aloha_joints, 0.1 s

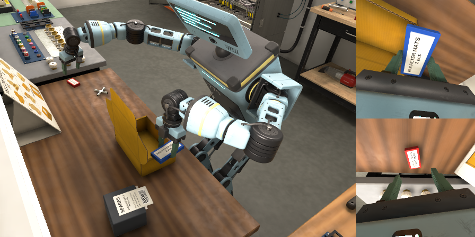R joints 136 46 -111 42 89 -82 64, 650 -594 900, 11 -28 -95, 93 36 0, 71. L joints 136 41 -92 110 93 -92 81, 510 182 920, 14 4 -99, -22 97 1, 57. Torso joints 315. Base. Camera 904 826 1688, -43 -64 -63, -85 52 5
[2.372, 0.720, -1.614, 1.917, 1.623, -1.598, 1.417, 0.51, 2.375, 0.806, -1.933, 0.725, 1.548, -1.423, 1.117, 0.64, 0.315, 0.000, 0.000, 0.000]

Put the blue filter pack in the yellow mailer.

[2.376, 0.554, -1.613, 1.800, 1.640, -1.574, 1.332, 0.50, 2.379, 0.808, -1.932, 0.726, 1.547, -1.424, 1.116, 0.64, 0.314, 0.000, 0.000, 0.000]
